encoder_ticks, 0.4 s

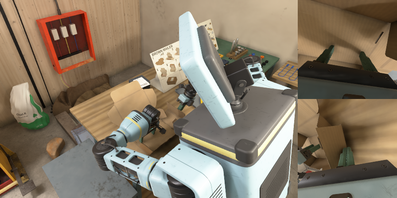R joints 107 64 -106 122 -96 50 -119, 426 -216 922, 18 40 -90, -1 -91 -41, 0. L joints 90 17 -91 99 -119 85 -98, 453 21 866, 17 0 -98, 3 100 0, 80. Torso joints 466. Base. Camera -104 518 1760, 57 -52 -64, -69 -73 -1
3267,2774,839,3433,950,2613,690,0,3074,2244,1011,3177,699,3014,931,80,466,0,0,2048

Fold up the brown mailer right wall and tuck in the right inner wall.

3260,2781,837,3422,959,2608,668,5,3066,2242,1005,3167,693,3006,934,80,465,0,0,2048
